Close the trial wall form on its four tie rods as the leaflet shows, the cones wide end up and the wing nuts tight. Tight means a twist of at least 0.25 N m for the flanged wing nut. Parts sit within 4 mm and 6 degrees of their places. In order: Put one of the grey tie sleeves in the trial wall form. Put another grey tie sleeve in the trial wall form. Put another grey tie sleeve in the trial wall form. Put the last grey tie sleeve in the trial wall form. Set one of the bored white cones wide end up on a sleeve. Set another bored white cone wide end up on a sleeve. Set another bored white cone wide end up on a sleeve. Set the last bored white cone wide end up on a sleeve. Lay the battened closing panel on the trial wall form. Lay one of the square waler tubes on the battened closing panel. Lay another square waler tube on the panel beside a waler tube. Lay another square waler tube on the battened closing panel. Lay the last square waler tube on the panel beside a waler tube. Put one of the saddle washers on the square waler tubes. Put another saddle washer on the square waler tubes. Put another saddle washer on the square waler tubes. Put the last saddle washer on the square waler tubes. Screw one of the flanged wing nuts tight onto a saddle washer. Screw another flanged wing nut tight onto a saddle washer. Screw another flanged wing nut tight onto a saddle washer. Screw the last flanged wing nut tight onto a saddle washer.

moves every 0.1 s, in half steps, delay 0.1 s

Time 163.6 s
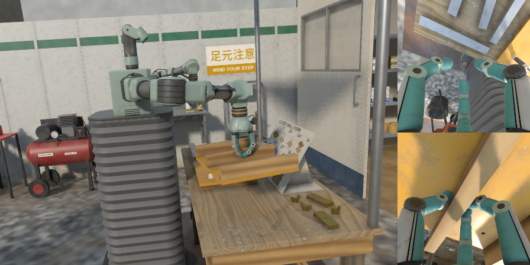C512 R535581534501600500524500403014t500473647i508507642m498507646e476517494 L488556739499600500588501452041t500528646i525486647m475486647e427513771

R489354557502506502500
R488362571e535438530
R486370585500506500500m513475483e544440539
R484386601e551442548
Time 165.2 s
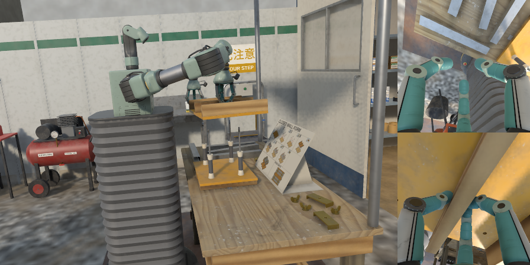C512 R525543605500600500514500401014t500473647i509507642m499507645e508495535 L488556739499600500588500452041t500528646i525486647m475486647e427513771

R478526638502504500500e544524630
R479544628e536536623
R481558613e528544608
R485562581e519548577
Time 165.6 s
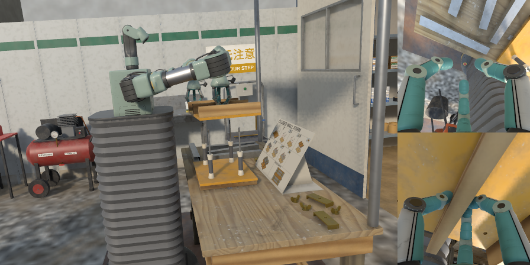C512 R523549627499600500512500401014t500473647i509507642m499507645e516498555 L488556740499600500588500452041t500528646i525486647m475486647e427513771

R490554551502502498500e512544550
R493534523e507530527
Re503514510
Rm520480479
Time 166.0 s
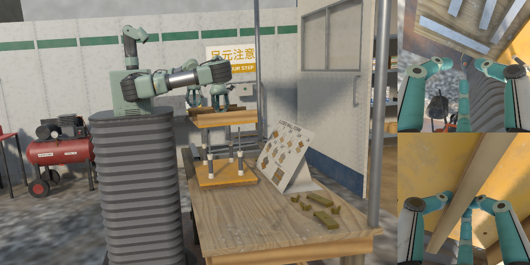C512 R522558636500600500511500401014t500473647i509507642m499507645e518505565 L488556740499600500588500452041t500528646i525486647m475486647e428514771

hold
hold
hold
hold
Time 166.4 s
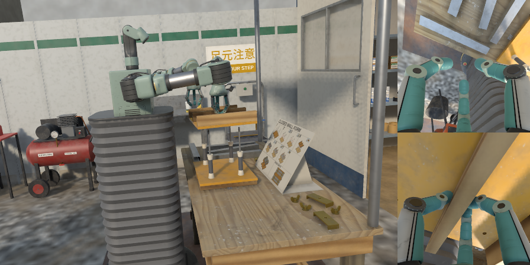C512 R521559636500600500511500401014t500473647i509507642m499507645e519506565 L488556739499600500588500452041t500528646i525486647m475486647e427514771

R496490496502500500500
hold
R497490494
hold
